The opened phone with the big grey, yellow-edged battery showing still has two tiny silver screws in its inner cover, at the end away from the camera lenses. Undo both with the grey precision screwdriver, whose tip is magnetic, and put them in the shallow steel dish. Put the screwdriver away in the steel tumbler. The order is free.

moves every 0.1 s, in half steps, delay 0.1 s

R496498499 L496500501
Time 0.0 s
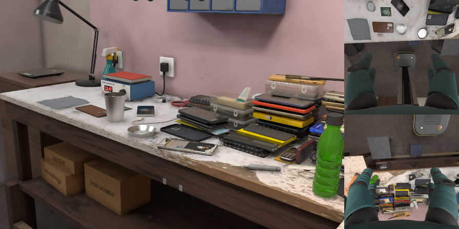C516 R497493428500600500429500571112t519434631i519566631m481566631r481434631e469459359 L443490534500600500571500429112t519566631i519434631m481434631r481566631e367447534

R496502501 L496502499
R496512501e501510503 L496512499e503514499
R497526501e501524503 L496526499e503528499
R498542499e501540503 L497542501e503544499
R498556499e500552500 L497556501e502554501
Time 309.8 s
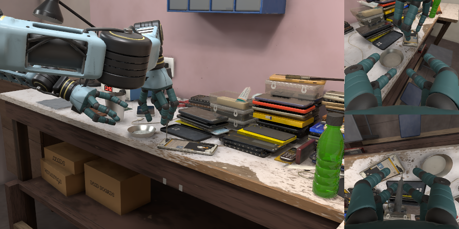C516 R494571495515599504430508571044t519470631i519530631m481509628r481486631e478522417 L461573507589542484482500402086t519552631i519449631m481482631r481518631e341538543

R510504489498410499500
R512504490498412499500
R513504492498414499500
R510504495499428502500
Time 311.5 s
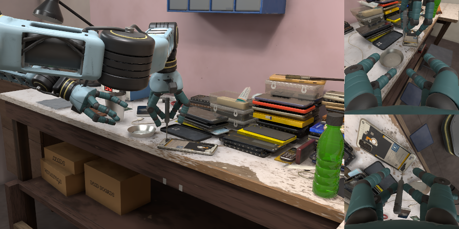C516 R498571493505599515405509471044t519470631i519530631m481509628r481486631e480521410 L461573507589542484483500402086t519552631i519449631m481482631r481518631e341538543

R514504507500396500500
R514506509500396500500
R511506510500396500500
R510506512498398499500
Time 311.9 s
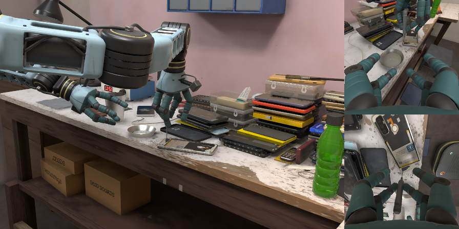C516 R500571494497599515429509430044t519470631i519530631m481509628r481486631e479520412 L461573507589542484483500402086t519552631i519449631m481482631r481518631e341538543

R508504513499402497500
R505504515501404498500
R502506513501408498500
R502506513501412498500
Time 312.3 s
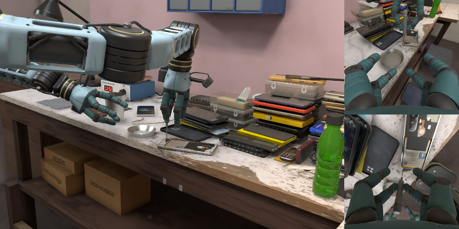C516 R502571496489599511481509402044t519470631i519530631m481509628r481486631e478519419 L461573507589542484483500402086t519552631i519449631m481482631r481518631e341538543

R500504513499416497500
R500504513499418497500
R496506511499420497500
R496506511501424498500
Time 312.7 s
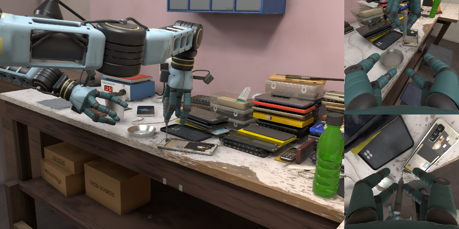C516 R502571498486599505525509404044t519470631i519530631m481509628r481486631e475518426 L461573507589542484483500402086t519552631i519449631m481482631r481518631e341538543

R494504511501426498500
R494504511501428498500
R492506510501430498500
R491506507500430500500
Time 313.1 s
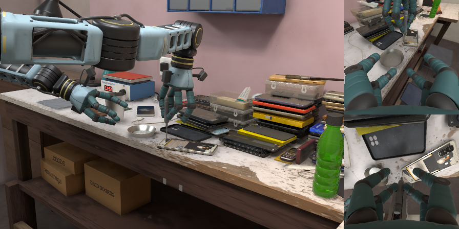C516 R501571500485599500557509418044t519470631i519530631m481509628r481486631e472517433 L461573507589542484483500402086t519552631i519449631m481482631r481518631e341538543

R489506507500432500500
R489504507501432498500
R489506507501432498500
R490506505501430498500
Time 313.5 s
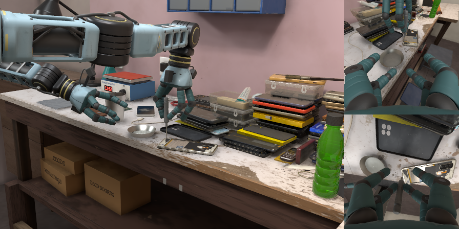C516 R500571501486599494585509448044t519470631i519530631m481509628r481486631e468515438 L461573507589542484483500402086t519552631i519449631m481482631r481518631e341538543

R489506502501430498500
R489506502501432498500
R487506502501432498500
R487506502500432500500
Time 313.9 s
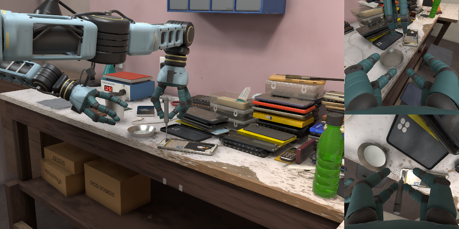C516 R498571502490599490598508482044t519470631i519530631m481509628r481486631e466515441 L461573507589542484483500402086t519552631i519449631m481482631r481518631e341538543

R487506500500432500500
R488506498500432500500
R489506496500432500500
R489506496500430500500
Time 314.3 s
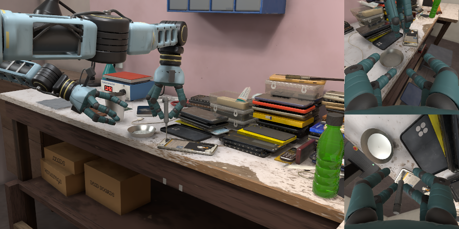C516 R497571502494599486598508517044t519470631i519530631m481509628r481486631e466515441 L461573507589542484483500402086t519552631i519449631m481482631r481518631e341538543

R487506495502430501500
R487506495502430501500
R488506493502430501500
R488506491500428500500
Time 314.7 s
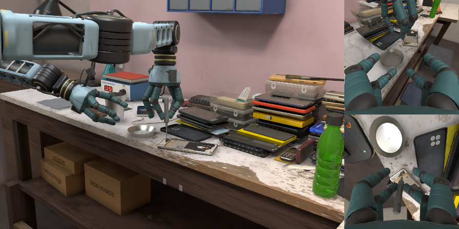C516 R495571502500599485585508552044t519470631i519530631m481509628r481486631e468515438 L461573507589542484482500402086t519552631i519449631m481482631r481518631e341538543

R491506490500426500500
R491506490500424500500
R491506488502420501500
R490506488501422503500
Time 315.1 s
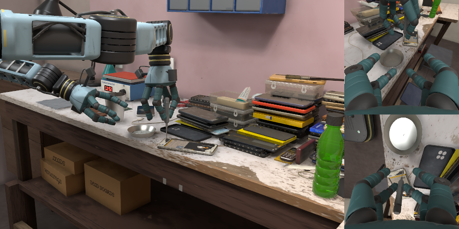C516 R494571501505599486563508577044t519470631i519530631m481509628r481486631e471515435 L461573507589542484482500402086t519552631i519449631m481482631r481518631e341538543

R493506489501438503500
R495506492499458502500
hold
hold
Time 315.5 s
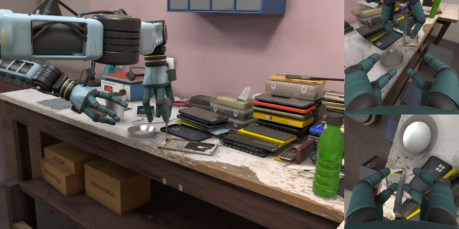C516 R493571499510599489530508595044t519470631i519530631m481509628r481486631e473514431 L461573507589542484482500402086t519552631i519449631m481482631r481518631e341538543

hold
hold
R501500498502498501500
R501494498
R501490498
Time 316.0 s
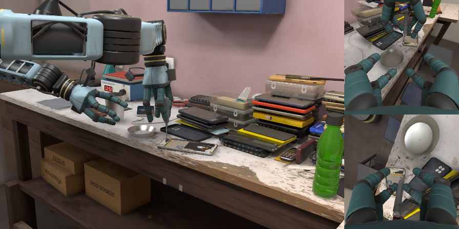C516 R493571499510599489528508596044t519470631i519530631m481509628r481486631e473514430 L461573507589542484483500402086t519552631i519449631m481482631r481518631e341538543

R499488497499504502500
R499486502500522500500
R502488507500550500500
R508492513500586500500
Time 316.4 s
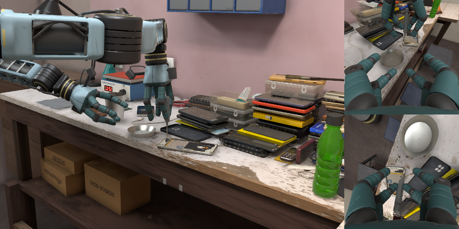C516 R493570499510599489528508596044t519470631i519530631m481509629r481486631e473514430 L461573507589542484483500402086t519552631i519449631m481482631r481518631e341538543

R514496516500618500500
R518498515500640500500
R519500511500650500500
R521500507501652498500
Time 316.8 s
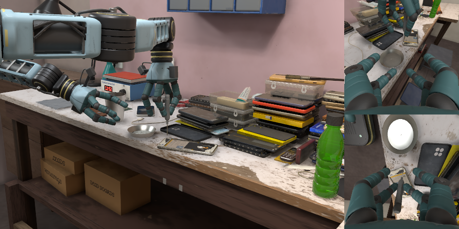C516 R495568502502599485574509566044t519470631i519530631m481509629r481486631e469513437 L461573507589542484483500402086t519552631i519449631m481482631r481518631e341538543

R523500502501652498500
R523500495501652498500
R522500491500654500500
R520500486500654500500
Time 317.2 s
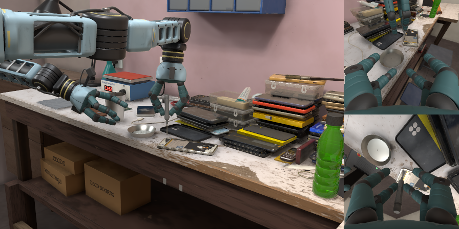C516 R498568503492599488600508501044t519470631i519530631m481509629r481486631e465513442 L461573507589542484483500402086t519552631i519449631m481482631r481518631e341538543

R517500483500654500500
R513500477500654500500
R507498475500654500500
R501498473500654500500
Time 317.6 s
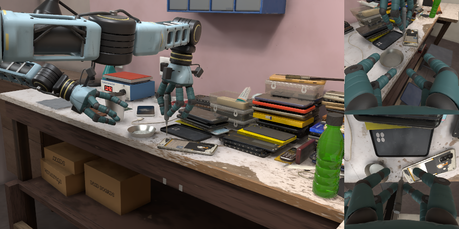C516 R501569501485599499560508421044t519470631i519530631m481509629r481486631e470515435 L461573507589542484483500402086t519552631i519449631m481482631r481518631e341538543

R495498473502654501500
R490498475502654501500
R485500476501656503500
R481500481501656503500
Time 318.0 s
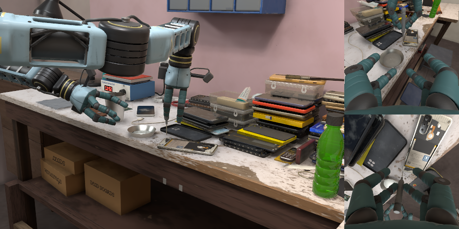C516 R502569498489599509493509401044t519470631i519530631m481509629r481486631e477517421 L461573507589542484482500402086t519552631i519449631m481482631r481518631e341538543

R476500483501656503500
R474500489501654503500
R472498494499654502500
R470498500499654502500
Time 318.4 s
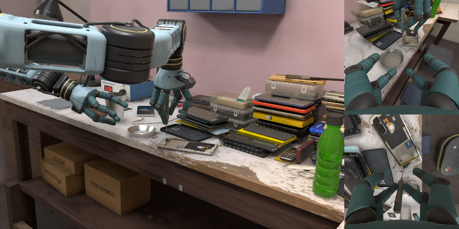C516 R499569495501599515416509447044t519470631i519530631m481509629r481486631e480519412 L461573507589542484482500402086t519552631i519449631m481482631r481518631e341538543

R471500504499654502500
R473500511502656501500
R475500516502656501500
R478498520500656500500
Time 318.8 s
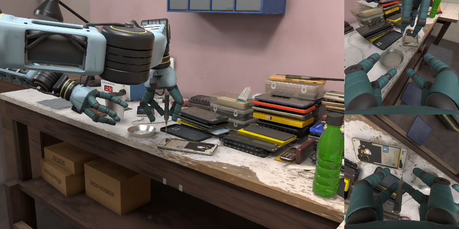C516 R495569495511599510404508526044t519470631i519530631m481509629r481486631e479519414 L461573507589542484483500402086t519552631i519449631m481482631r481518631e341538543

R481498523500650500500
R486498521500630500500
R491500518500604500500
R494500511500568500500
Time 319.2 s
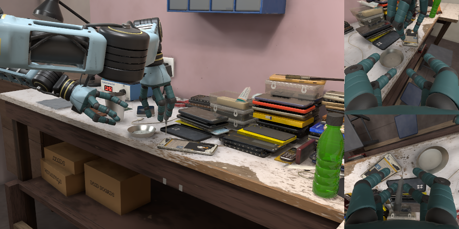C516 R492569498515599500445508583044t519470631i519530631m481509629r481486631e476520423 L461573507589542484483500402086t519552631i519449631m481482631r481518631e341538543

hold
R497500501
hold
hold
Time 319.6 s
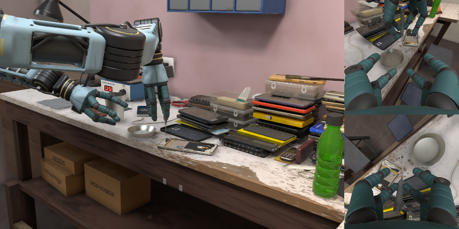C516 R492569500513599494480508598044t519470631i519530631m481509629r481486631e474520427 L461573507589542484483500402086t519552631i519449631m481482631r481518631e341538543

hold
R502500490501500498500
R502500482
R503500480
R502500482
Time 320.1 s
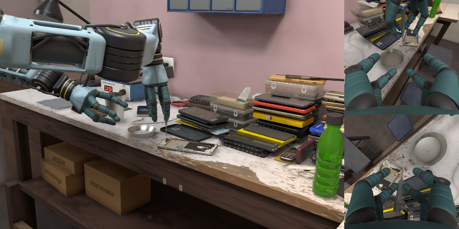C516 R492570499514599494480508598044t519470631i519530631m481509629r481486631e475520426 L461573507589542484483500402086t519552631i519449631m481482631r481518631e341538543

hold
hold
R499502496
R499502497
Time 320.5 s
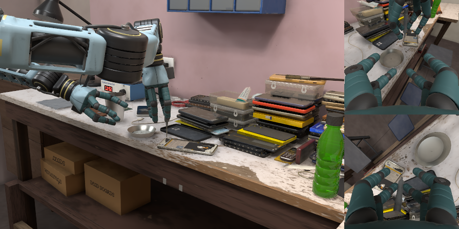C516 R492570497514599495480508598044t519470631i519530631m481509629r481486631e476520424 L461573507589542484483500402086t519552631i519449631m481482631r481518631e341538543

R499504497
R498506499
hold
hold
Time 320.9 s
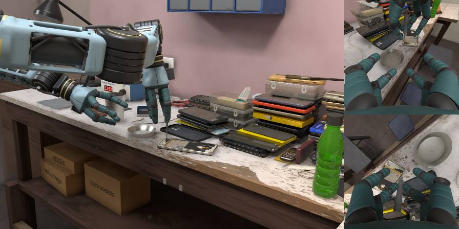C516 R492570497514599494480508598044t519470631i519530631m481509629r481486631e476521424 L461573507589542484483500402086t519552631i519449631m481482631r481518631e341538543

hold
R501504498
hold
R499504496500490500500
R500504494500478500500
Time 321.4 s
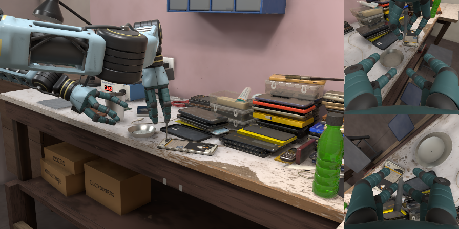C516 R492570497514599495480508598044t519470631i519530631m481509629r481486631e475521424 L461573507589542484483500402086t519552631i519449631m481482631r481518631e341538543

R501504492500454500500
R502504488500436500500
R503504486500420500500
R505504485500414500500
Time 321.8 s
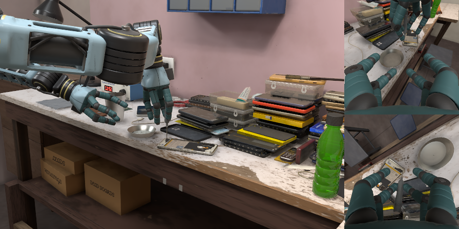C516 R493571496516599497463508592044t519470631i519530631m481509628r481486631e476521422 L461573507589542484482500402086t519552631i519449631m481482631r481518631e341538543

R505504485499412502500
R507504486497412501500
R509504486497412501500
R513504488498410499500
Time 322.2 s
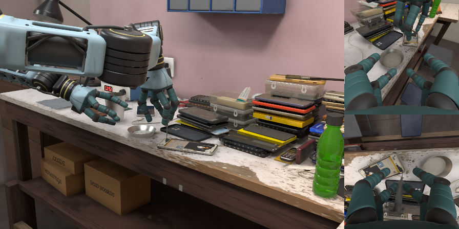C516 R494571494515599505426508567044t519470631i519530631m481509628r481486631e478521416 L461573507589542484482500402086t519552631i519449631m481482631r481518631e341538543

R512504490500410500500
R513504492500414500500
R511504493500428500500
R508504495500448500500
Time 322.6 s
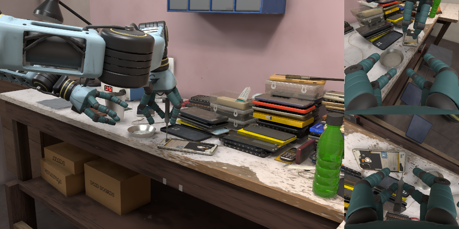C516 R495571493512599510405509531044t519470631i519530631m481509628r481486631e480520411 L461573507589542484482500402086t519552631i519449631m481482631r481518631e341538543

R503502497500468500500
hold
hold
hold
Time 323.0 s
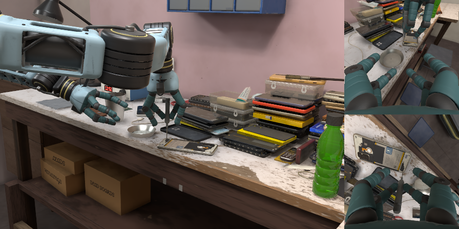C516 R497571493509599514400509503044t519470631i519530631m481509628r481486631e480520410 L461573507589542484483500402086t519552631i519449631m481482631r481518631e341538543

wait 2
R498500499
hold
R498498499
hold
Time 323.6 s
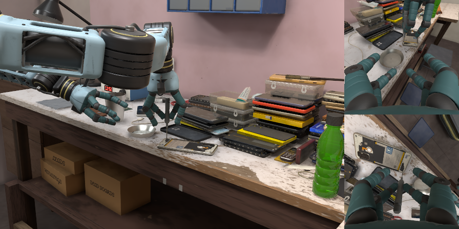C516 R497571493509599514400509502044t519470631i519530631m481509628r481486631e480520410 L461573507589542484483500402086t519552631i519449631m481482631r481518631e341538543

R499498497
hold
R498496499
R498494499
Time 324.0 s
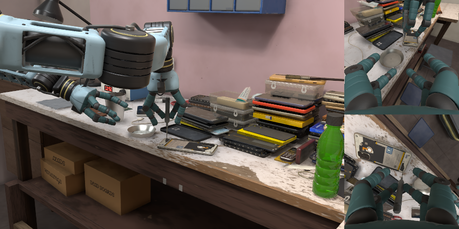C516 R497570493509599514400509502044t519470631i519530631m481509628r481486631e480520410 L461573507589542484483500402086t519552631i519449631m481482631r481518631e341538543

R498492499
R501488498
R503486499
R506484500
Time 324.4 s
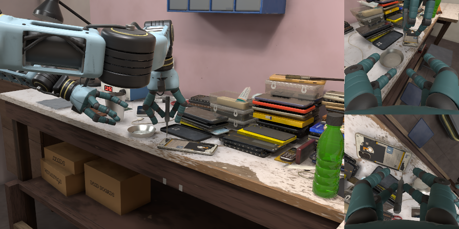C516 R497570493509599513400509502044t519470631i519530631m481509629r481486631e480520410 L461573507589542484483500402086t519552631i519449631m481482631r481518631e341538543

R509486499
hold
R503494499
hold
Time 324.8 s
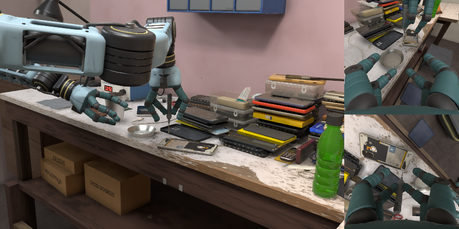C516 R498568493509599513400509502044t519470631i519530631m481509629r481486631e480519410 L461573507589542484483500402086t519552631i519449631m481482631r481518631e341538543

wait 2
R494504500498500499500
R489508500
R487512500
R490510498498500499500
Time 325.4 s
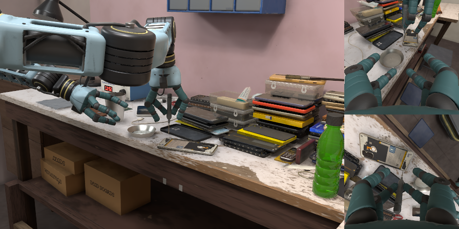C516 R498568493509599513400509502044t519470631i519530631m481509629r481486631e480519410 L461573507589542484483500402086t519552631i519449631m481482631r481518631e341538543

R492508499
hold
R496504499
hold
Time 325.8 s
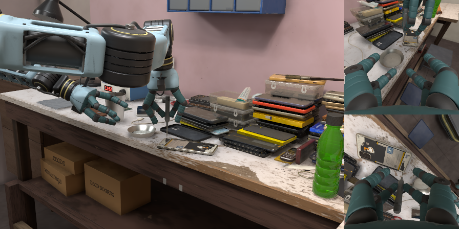C516 R497570493509599512400509502044t519470631i519530631m481509629r481486631e480520411 L461573507589542484483500402086t519552631i519449631m481482631r481518631e341538543

R498504499
R498506499
hold
hold
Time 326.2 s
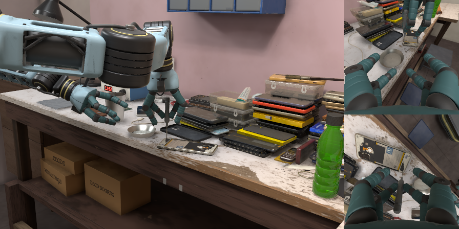C516 R497570493509599512400509502044t519470631i519530631m481509629r481486631e480520411 L461573507589542484483500402086t519552631i519449631m481482631r481518631e341538543

hold
R498498499
R498494499
hold
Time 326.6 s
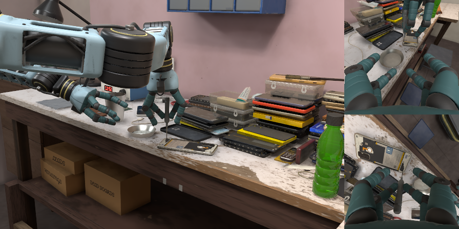C516 R497570493509599512400509502044t519470631i519530631m481509629r481486631e480520410 L461573507589542484483500402086t519552631i519449631m481482631r481518631e341538543

R498494499
R498496499
R498498499
R498504499
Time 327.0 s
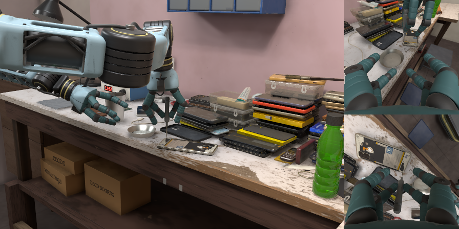C516 R496570493509599512400509502044t519470631i519530631m481509629r481486631e480520411 L461573507589542484483500402086t519552631i519449631m481482631r481518631e341538543

R498506499
R499506497
hold
hold
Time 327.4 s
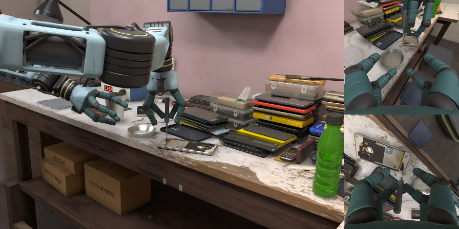C516 R496570493509599512400509502044t519470631i519530631m481509629r481486631e480520411 L461573507589542484483500402086t519552631i519449631m481482631r481518631e341538543

hold
R500504500
R500504500500498500500
R500504500500490500500
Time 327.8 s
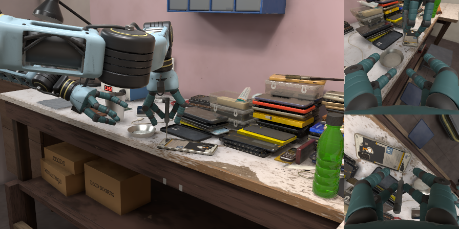C516 R497570493509599512400509502044t519470631i519530631m481509629r481486631e480520410 L461573507589542484483500402086t519552631i519449631m481482631r481518631e341538543

R503504499500476500500
R507504498498454499500
R511504498498434499500
R513504498498422499500
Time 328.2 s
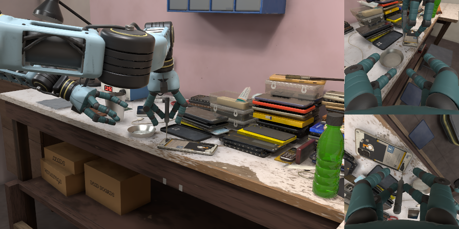C516 R497571493508599513401509492044t519470631i519530631m481509628r481486631e480520410 L461573507589542484483500402086t519552631i519449631m481482631r481518631e341538543

R515504501500414500500
R514504503500412500500
R513504505500412500500
R512504507498412499500
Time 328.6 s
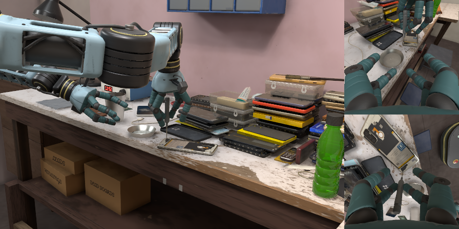C516 R499571493502599515413509451044t519470631i519530631m481509628r481486631e480520411 L461573507589542484483500402086t519552631i519449631m481482631r481518631e341538543

R512502509498412499500
R509502510499412497500
R507502511501414498500
R505502510501418498500
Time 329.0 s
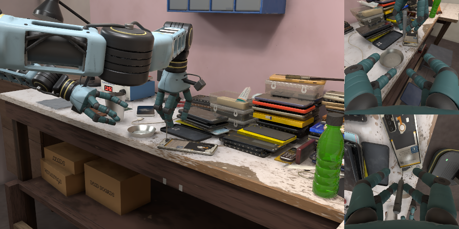C516 R501571495495599514445509417044t519470631i519530631m481509628r481486631e479519415 L461573507589542484483500402086t519552631i519449631m481482631r481518631e341538543

R505502510500424500500
R502502507500444500500
R501502504500466500500
R499502502501484498500
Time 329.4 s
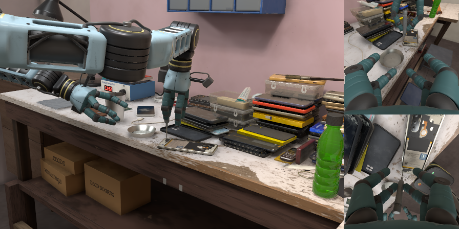C516 R502571496490599511479509403044t519470631i519530631m481509628r481486631e477519420 L461573507589542484483500402086t519552631i519449631m481482631r481518631e341538543

hold
R499502497
hold
hold
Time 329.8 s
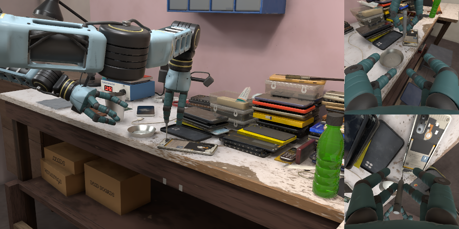C516 R502571497489599510490509401044t519470631i519530631m481509628r481486631e477519421 L461573507589542484483500402086t519552631i519449631m481482631r481518631e341538543

hold
R499502497
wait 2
R499500497
hold
R499498497
hold
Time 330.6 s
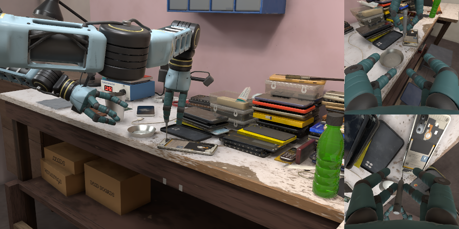C516 R502570497489599510490509401044t519470631i519530631m481509628r481486631e477519420 L461573507589542484483500402086t519552631i519449631m481482631r481518631e341538543

R499496497
hold
R498494499
R498494499
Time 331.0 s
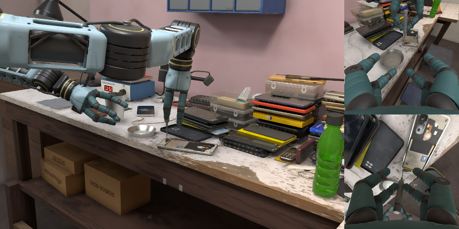C516 R502570496489599510490509401044t519470631i519530631m481509629r481486631e477518420 L461573507589542484483500402086t519552631i519449631m481482631r481518631e341538543

R496492499
R496492499
R498490499
R498490499
